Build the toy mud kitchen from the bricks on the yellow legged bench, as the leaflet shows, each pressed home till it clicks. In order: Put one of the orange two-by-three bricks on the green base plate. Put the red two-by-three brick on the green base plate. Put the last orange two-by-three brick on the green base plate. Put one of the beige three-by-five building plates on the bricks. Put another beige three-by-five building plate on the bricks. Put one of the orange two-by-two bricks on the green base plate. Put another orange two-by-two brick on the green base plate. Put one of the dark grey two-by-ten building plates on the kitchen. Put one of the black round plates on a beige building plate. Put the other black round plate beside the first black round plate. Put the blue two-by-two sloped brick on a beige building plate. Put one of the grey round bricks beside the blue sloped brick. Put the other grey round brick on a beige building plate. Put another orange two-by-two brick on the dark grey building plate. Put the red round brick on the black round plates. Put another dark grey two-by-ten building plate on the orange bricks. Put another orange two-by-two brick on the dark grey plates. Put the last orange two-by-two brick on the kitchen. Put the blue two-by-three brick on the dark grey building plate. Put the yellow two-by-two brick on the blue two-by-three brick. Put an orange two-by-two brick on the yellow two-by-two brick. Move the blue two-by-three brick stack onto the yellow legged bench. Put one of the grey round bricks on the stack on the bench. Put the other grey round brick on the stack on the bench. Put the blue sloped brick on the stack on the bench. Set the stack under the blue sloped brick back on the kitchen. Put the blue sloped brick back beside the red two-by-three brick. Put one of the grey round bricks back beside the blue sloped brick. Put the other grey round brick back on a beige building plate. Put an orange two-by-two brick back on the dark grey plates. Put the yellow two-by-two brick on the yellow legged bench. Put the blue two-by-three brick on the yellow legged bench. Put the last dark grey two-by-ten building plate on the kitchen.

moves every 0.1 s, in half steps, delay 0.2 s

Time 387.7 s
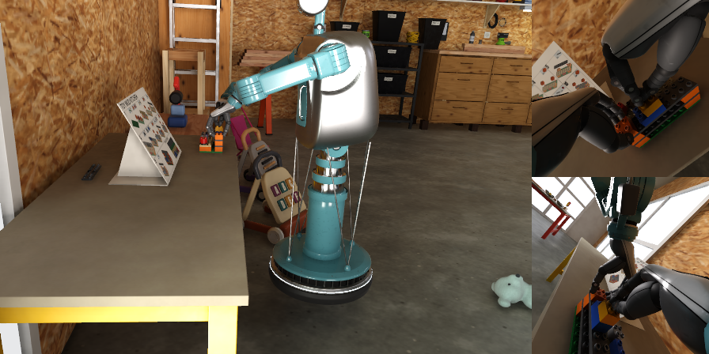C518 R454599732484586452473449418000t515545623i522551626m505549624e508554831 L456607716500600500600500509026t515473624i521432625m504432625e490550645

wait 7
L498500498
hold
hold
R502514500 L498498498498500500500
R502516500t501501500 L498494498
L498492498
L498490498
L498488500
L498486500
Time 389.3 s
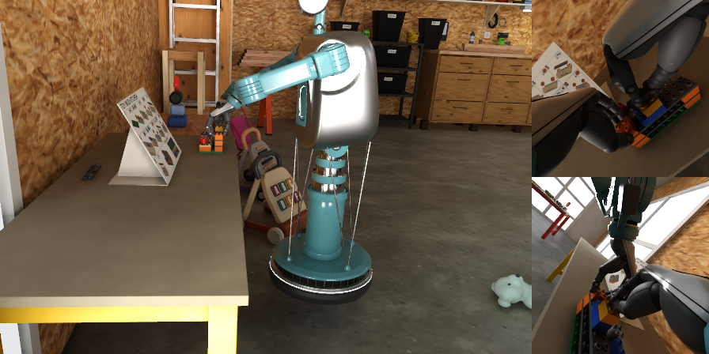C518 R454599732483586452473449418000t515546622i523552626m505549624e508555831 L456606716500600499600500508026t515473624i521432625m504432625e490550645

Le494488498
hold
hold
Lt502472490
hold
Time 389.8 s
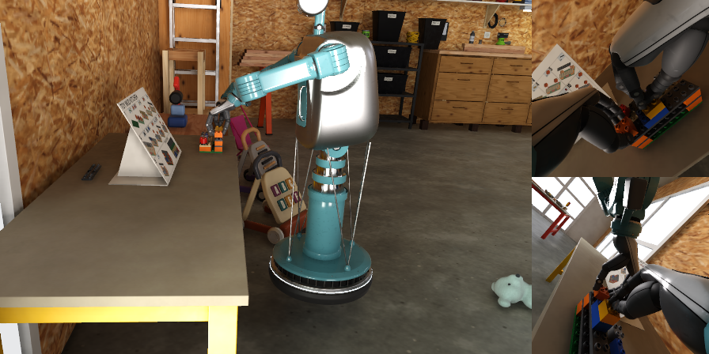C518 R454599732483586452473449418000t515546622i523552626m505549624e508555831 L455604715500600500600500508026t515473624i520432625m504432625e489548645

hold
L500502502
hold
L500502500
L500502500
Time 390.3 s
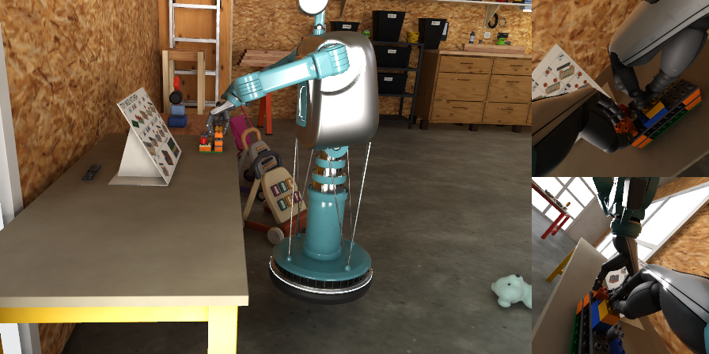C518 R454599732483586452473449418000t515546622i523552626m505549624e508555831 L456604716500600500600500508026t514473624i520432625m504432625e489548645

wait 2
R502506500 L498498500
R502496500 L498494500
R502476500 L500494500
R500454504502502498500 L500494500
R497434520504508498500t501495501i499501500m499506501 L500488500
R491424540506516498500t500482501i500515501m499520502 L500480500
